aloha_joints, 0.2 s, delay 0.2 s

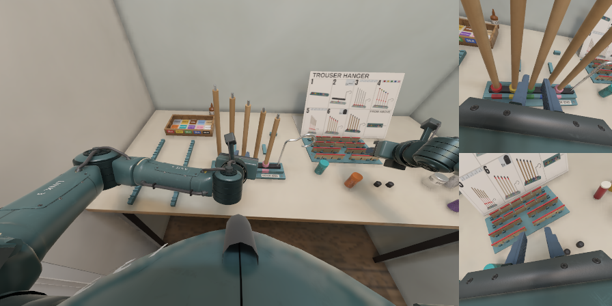R joints 83 87 -98 111 40 -46 -114, 504 -486 912, 70 -24 -67, -32 -95 0, 35. L joints 64 20 -92 120 1 -90 88, 466 -21 916, 87 -18 -45, -19 -98 2, 25. Torso joints 359. Base. Head 3 46. Camera 110 4 1288, 70 3 -72, 5 -100 0
[1.125, 0.344, -1.608, 2.094, 0.013, -1.572, 1.539, 0.23, 1.447, 1.520, -1.715, 1.931, 0.690, -0.808, -1.986, 0.32, 0.359, 0.000, 0.000, 0.000, 0.049, 0.798]

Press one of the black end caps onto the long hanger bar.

[1.125, 0.344, -1.608, 2.093, 0.014, -1.572, 1.540, 0.23, 1.314, 1.622, -1.809, 1.930, 0.440, -0.686, -1.731, 0.32, 0.359, 0.000, 0.000, 0.000, 0.052, 0.796]
